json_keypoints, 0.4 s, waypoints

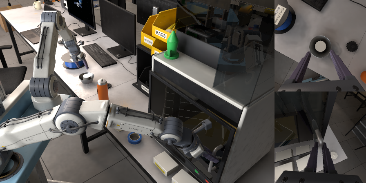R 1024 -71 1040, 67 25 -71, 35 -94 0, 12. L 253 730 895, 8 35 -93, 98 -22 0, 61. Camera 838 -668 1733, -12 80 -58, 99 14 0
{"right": {"points": [944.1, -100.7, 1125.0, 1018.4, -56.2, 1040.4, 1029.6, -86.2, 1040.5]}, "left": {"points": [243.2, 688.8, 1007.5, 292.2, 721.6, 895.5, 213.5, 739.2, 895.3]}}

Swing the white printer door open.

{"right": {"points": [876.1, -152.3, 1126.4, 948.7, -107.7, 1041.3, 957.2, -125.8, 1041.3]}, "left": {"points": [240.1, 672.1, 1039.7, 289.1, 704.3, 927.5, 210.5, 722.0, 927.1]}}
